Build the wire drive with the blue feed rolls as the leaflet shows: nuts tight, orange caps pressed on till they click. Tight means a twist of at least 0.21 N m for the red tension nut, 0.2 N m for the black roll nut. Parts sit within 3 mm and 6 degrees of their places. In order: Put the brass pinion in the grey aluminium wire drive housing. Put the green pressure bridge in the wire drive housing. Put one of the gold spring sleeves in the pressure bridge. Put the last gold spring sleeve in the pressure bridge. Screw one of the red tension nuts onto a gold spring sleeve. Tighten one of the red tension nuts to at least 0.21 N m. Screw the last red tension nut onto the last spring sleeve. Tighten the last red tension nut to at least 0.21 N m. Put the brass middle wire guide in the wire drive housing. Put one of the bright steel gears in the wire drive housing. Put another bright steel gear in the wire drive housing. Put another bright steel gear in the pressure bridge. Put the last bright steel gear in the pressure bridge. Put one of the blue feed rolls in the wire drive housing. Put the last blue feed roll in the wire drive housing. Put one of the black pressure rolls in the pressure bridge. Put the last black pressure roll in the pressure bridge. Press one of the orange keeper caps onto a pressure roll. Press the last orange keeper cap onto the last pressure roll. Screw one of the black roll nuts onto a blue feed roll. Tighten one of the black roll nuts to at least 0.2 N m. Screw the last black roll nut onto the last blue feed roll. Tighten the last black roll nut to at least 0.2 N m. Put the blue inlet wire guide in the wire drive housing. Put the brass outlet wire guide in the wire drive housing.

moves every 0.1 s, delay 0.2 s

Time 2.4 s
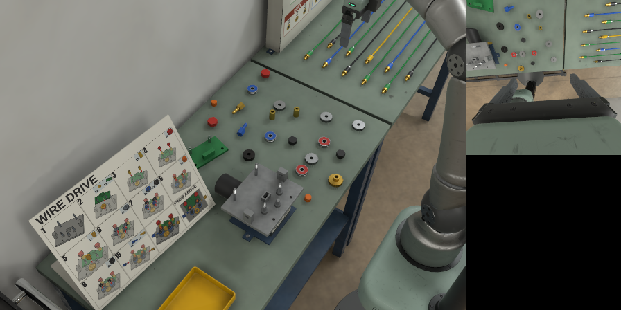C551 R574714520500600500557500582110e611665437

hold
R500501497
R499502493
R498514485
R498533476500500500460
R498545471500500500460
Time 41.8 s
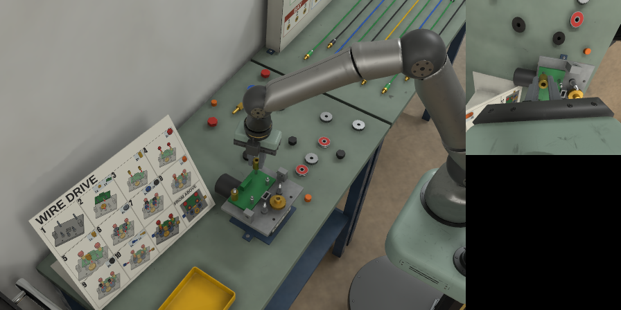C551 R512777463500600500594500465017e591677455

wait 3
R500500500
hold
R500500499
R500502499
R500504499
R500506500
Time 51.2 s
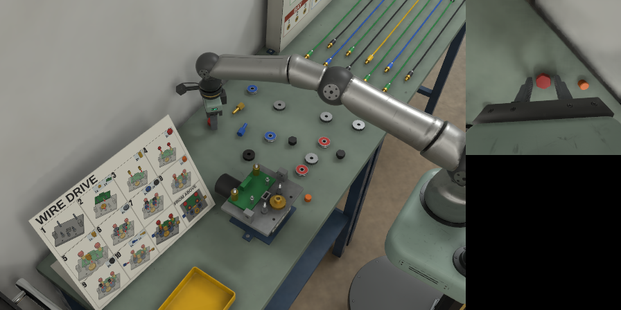C551 R480807529500600500480500598031e562736494

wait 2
R500490499500499500500
R501480495500496500500
R503474484500485500500
R505474474500474500500
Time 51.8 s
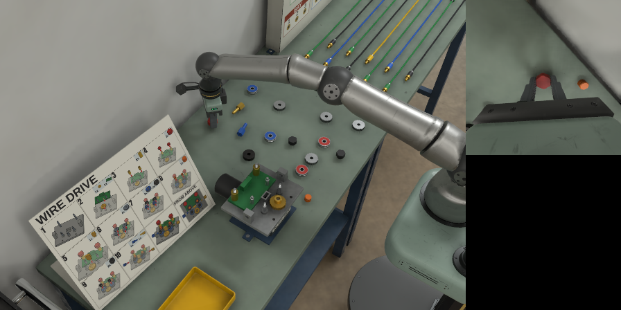C551 R480806529500600500480500598029e563735494

R507474467500468500500e514462497
R509476463500465499500e515466497
R508479462500463499500e513470495
R508480462500463500500e512472493
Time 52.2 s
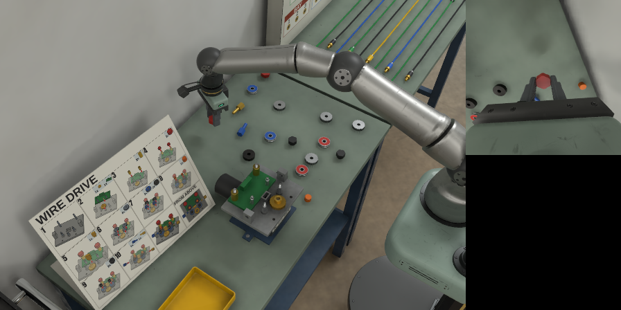C551 R481796520500600500453499588029e567720492

R508482462499463500500e512476493
R509482461499462499500e511480494
R508483461500462499500e510483494
R508484461500462500500
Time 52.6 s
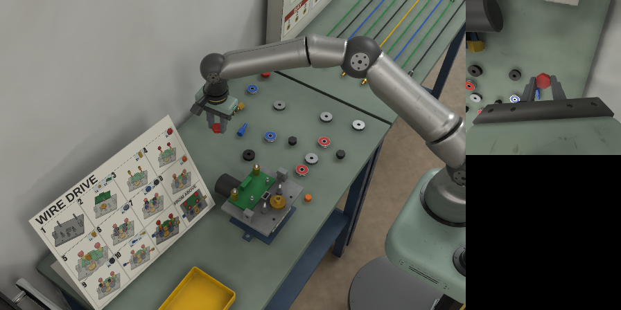C551 R485786501499600500410499543029e573707490

R508484461499463500500
R508485461499463500500
R508486461500462500500
R508486461500462500500
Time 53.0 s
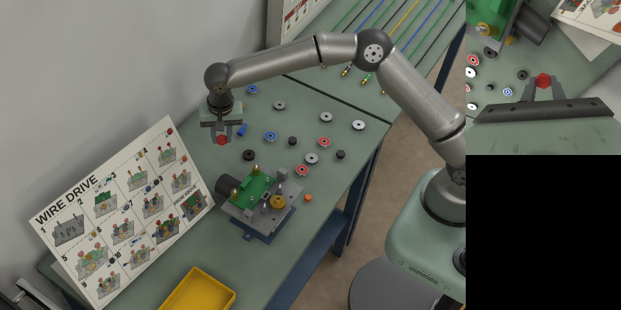C551 R489778484500600500401500485029e577700487

R508487460500462499500
R508489460500461499500
R509490460500461500500
R509492461499462500500
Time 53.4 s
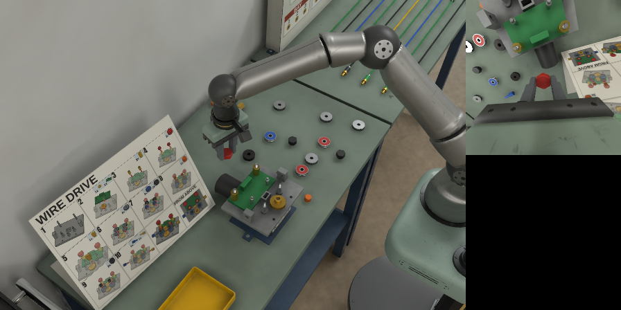C551 R492772466500600500426500433029e579696483

R508496462499464500500
R507501466500467500500
R505508478500479500500
R502514490500491500500e494508503
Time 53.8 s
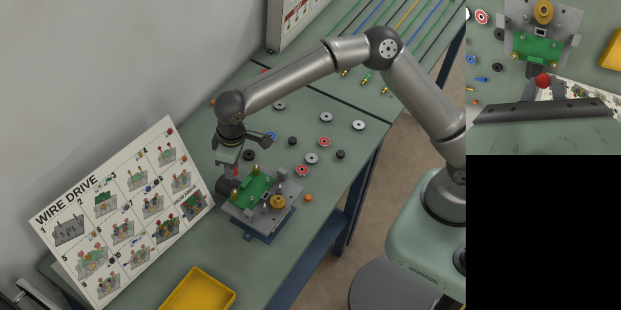C551 R496769449500600500476500403029e579694481

R500510497499497500500e496506504
Re499502502
R500500501500500500500
hold
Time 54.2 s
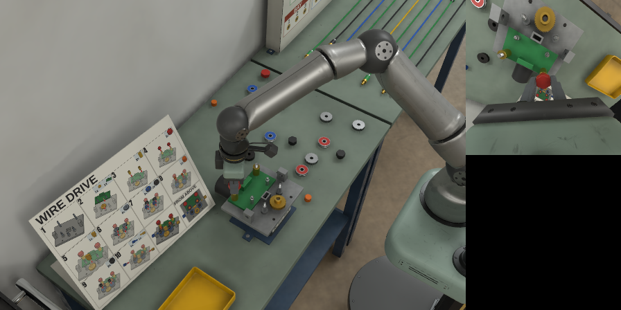C551 R497773442500600500497500400029e577696481

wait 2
R500500500
hold
R501502500
R501503500
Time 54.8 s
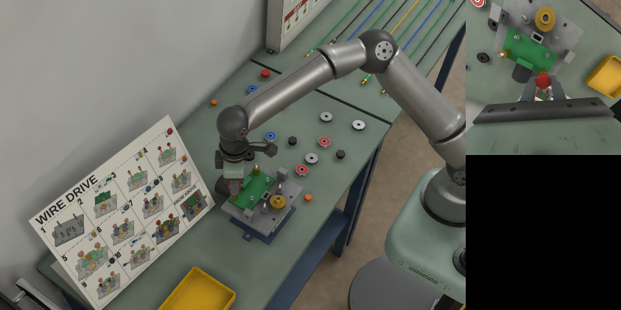C551 R497773442500600500497500400029e577697481

R500504500
R500505500
R500505500
R500504500
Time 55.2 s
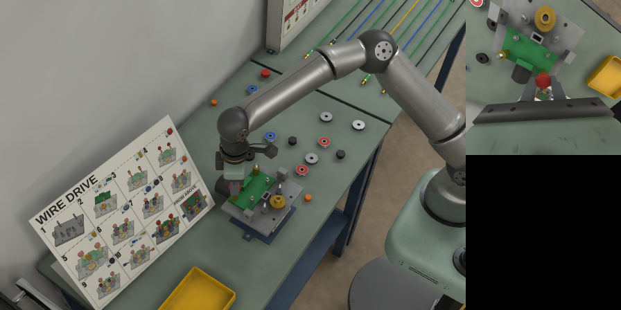C551 R497774442500600500497500400029e577697481

R500503500
hold
hold
R500503500500525500500
R500503500500550500500
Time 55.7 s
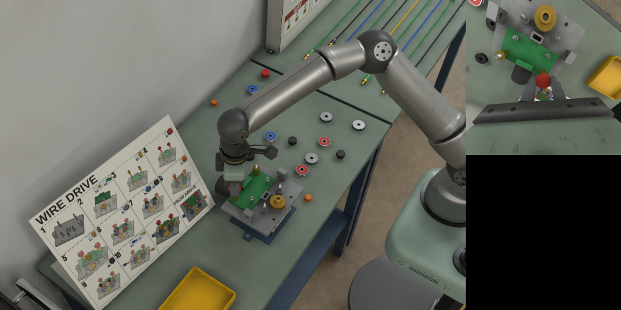C551 R497775443500600500497500400029e577697481

R500503500500558500500
R500503500500559500500
R500503500500558499500
R500503500500558499500
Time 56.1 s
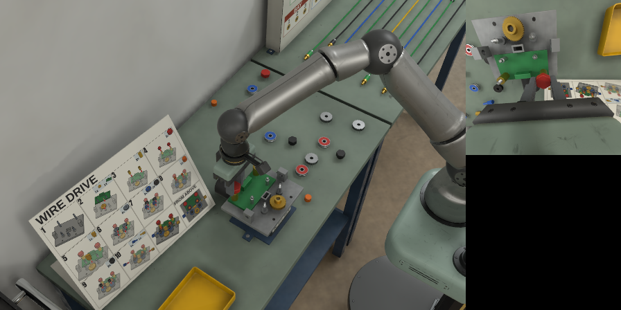C551 R497775442499600500433499426029e578693477

R500503500500559500500
R500503500501560500500
R500503500500559499500
R500503500500559500500e501495487
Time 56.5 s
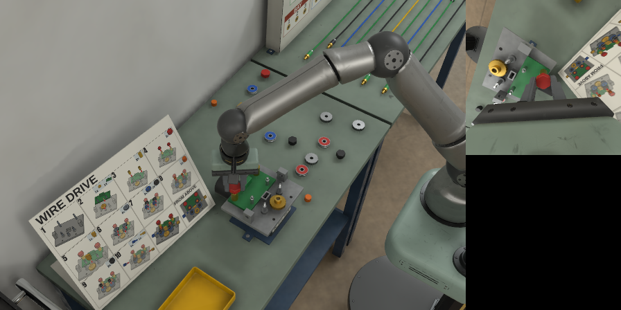C551 R497775442499600500400499506029e579689469

R500503500500559500500
R500503500500559500500
R500502500500559499500
R500502500500559499500
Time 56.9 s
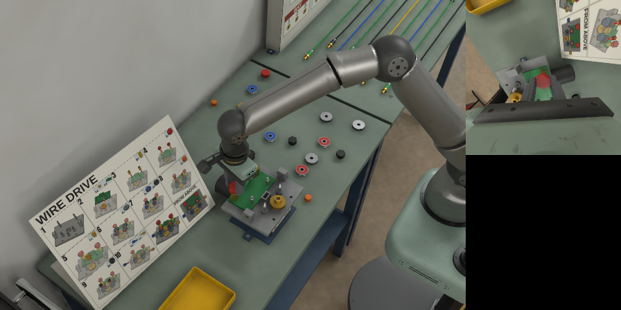C551 R497775443500600500442500582029e580686463

R500502500500559500500
R500502500500559500500
R500502500500559500500
R500502500500559500500
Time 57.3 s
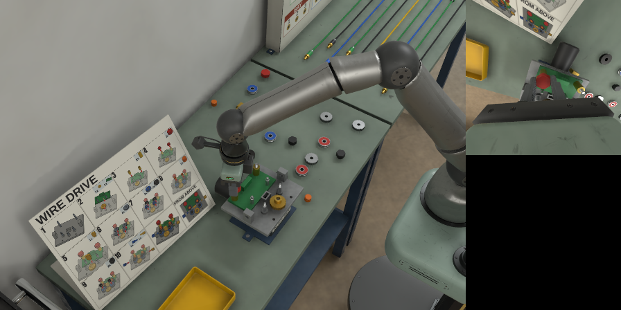C551 R497775443500600500528500596029e581685456

R500502500500560500500
R500502500500559500500
R500502500500559500500
R500502500500559500500
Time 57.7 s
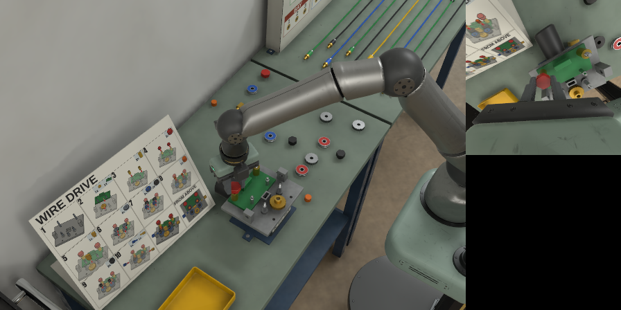C551 R497776443500600500593500538029e581684449

R500502500500559500500
R500502500500559500500
R500502500500559500500
R500502500500557500500e499502489
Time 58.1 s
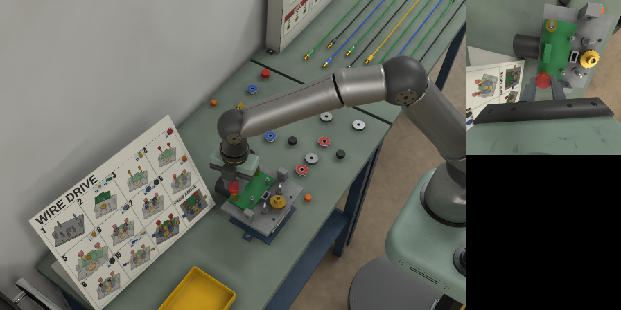C551 R497776443500600500587500451029e581684443

R500502500500548500500
R500502500500538500500
R500502500500534499500e499503486
R500502500500527499500e499504480
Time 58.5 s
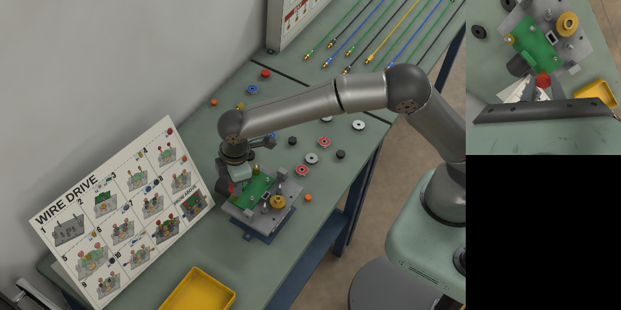C551 R497776443500600500528500404029e582684438

R500502500500514500500
hold
hold
R500500500
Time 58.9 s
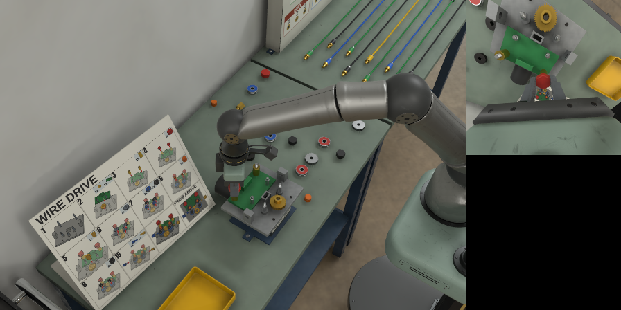C551 R497776443500600500497500400029e581685432

hold
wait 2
R500500500500500500510
R500500500500500500508
hold
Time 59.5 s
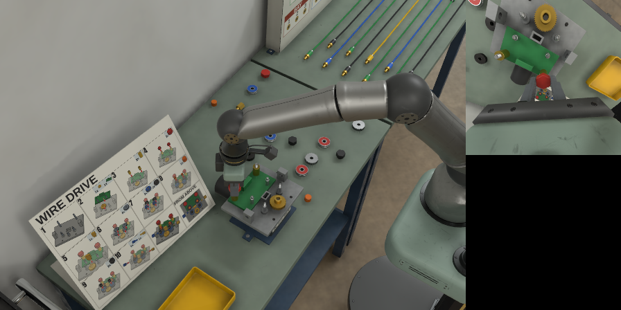C551 R497776443500600500497500400029e581685432

hold
R500500500500499500500
R500501500500482500500
R500501500500458500500
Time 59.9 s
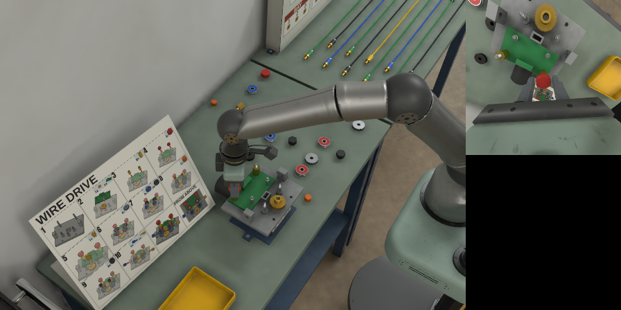C551 R497776443500600500497500400037e581685432

R500501500500446500500
R500500500500442500500
R500500500500442500500
R500500500500442500500
